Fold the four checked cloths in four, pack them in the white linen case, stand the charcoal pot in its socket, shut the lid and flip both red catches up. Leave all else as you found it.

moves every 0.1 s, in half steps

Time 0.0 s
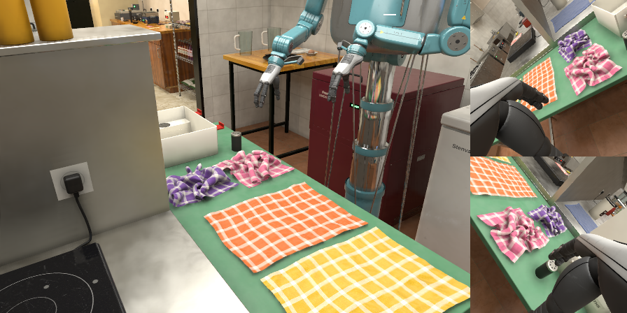C526 R531606594500600500433500426096t515488623i521606624m504606625e582542673 L589591559500600500567500574096t515512623i521394624m504394625e676548554

hold
B502502499
B508508495
B515515490
B523522485
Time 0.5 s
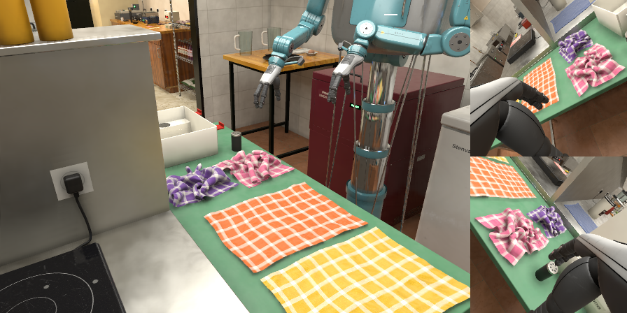C526 R531606590500600500431500427096t515488623i521606624m504606625e583542669 L589591554500600500569500573096t515512623i521394624m504394625e675548549

B530529481
B535535477
B540539474
B544542472
B546544470
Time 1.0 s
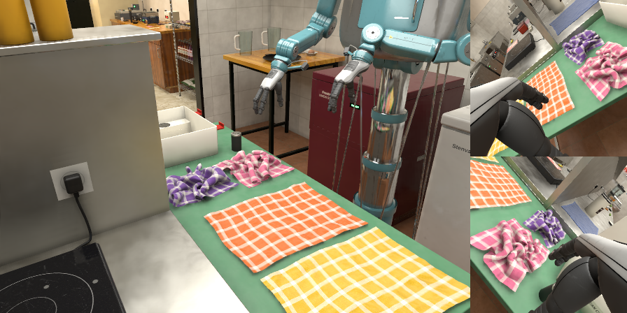C526 R530606570500600500425500434096t515488623i521606624m504606625e589542646 L584591529500600500575500566096t515512623i521394624m504394625e670548518

B547545469
B547545470
B546544471
B543541472
B539538474
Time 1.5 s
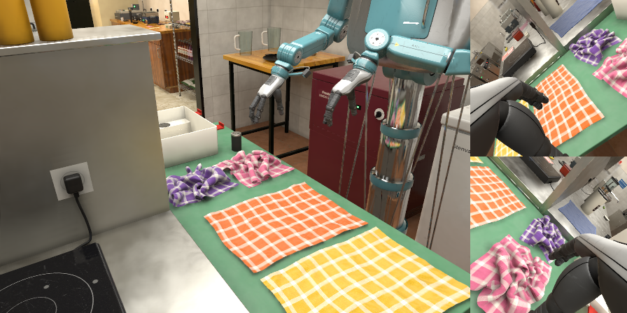C526 R526606548500600500418500443096t515488623i521606624m504606625e594542616 L575591500500600500582500557096t515512623i521394624m504394625e660548480

B534533478
B528527482
B521521486
B514514491
B506506496
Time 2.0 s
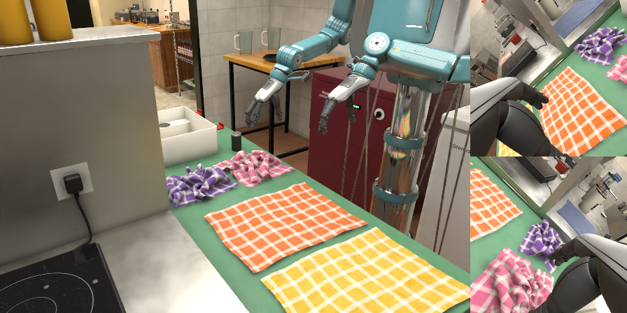C526 R524606537500600500415500448096t515488623i521606624m504606625e596542599 L570591487500600500585500552096t515512623i521394624m504394625e652548459

hold
hold
hold
hold
R486484470t500501500i500499500m500499500 L481490472t500499500i500501500m500501500
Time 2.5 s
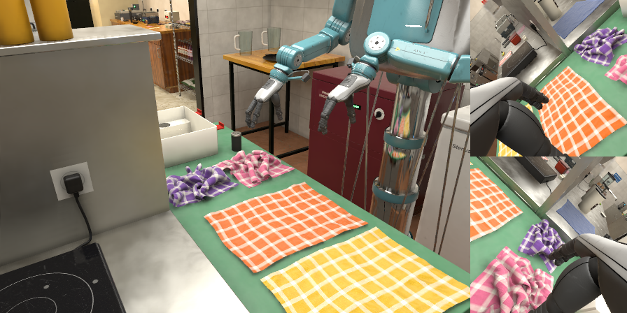C526 R524606537500600500415500448096t515488623i521606624m504606625e596542599 L570591487500600500585500552096t515512623i521394624m504394625e652548459

R474468447t500506501i500494501m500493500 L462478449t500494501i500506501m500507500
R466462435t500512501i500489501m500488500 L450474437t500488501i500511501m500512500
R468462434t500515501i500486501m500488500 L450476437t500485501i500514501m500512500
R468462434t500513500i500488500m500488500 L453476438t500487500i500512500m500512500
R469462435t500512500i500489500m500488500 L456474438t500488500i500511500m500512500e466486463
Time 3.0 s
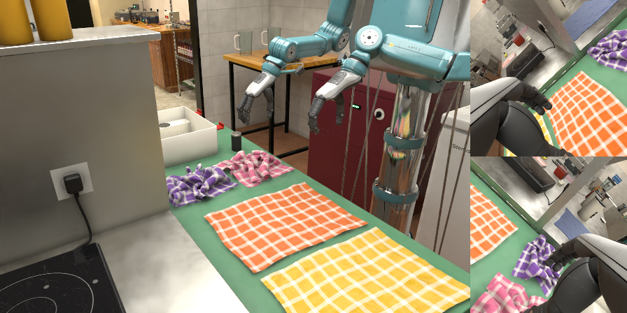C526 R515596520500600500415500448069t515505624i521588626m504590625e587546587 L558585471500600500585500552068t515495624i521412626m504410625e645546452

R468462436t500513500i500489500m500488500 L453474438t500487500i500511500m500512500
R469462435t500506500i500490500m500489500 L452474436t500494500i500510500m500511500
R469462435t500504500i500495500m500495500 L453474438t500496500i500505500m500505500
R469460435t500503500i500497500m500496500 L455474439t500497500i500503500m500503500
R469460435t500501500i500498500m500499500e444486452 L455474439t500499500i500502500
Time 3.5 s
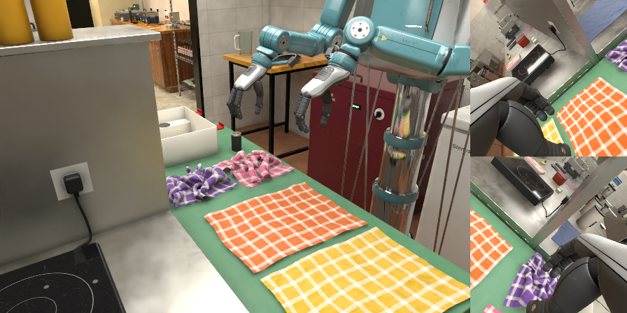C526 R507586503500600500415500448047t515515624i521577626m504578625e576546571 L545578454500600500585500552047t515485624i521423626m504422625e636542443

R466462435t500507499i500493499m500496499e439478459 L453474438t500493499i500507499m500504499
R468462436t500501500i500499500m500499500e436474461 L453474438t500499500i500501500m500501500
R469462435i500502500e443472456 L452474439i500498500
R468462436e441466457 L453476438
R468460434m500501500e438458457 L453474438
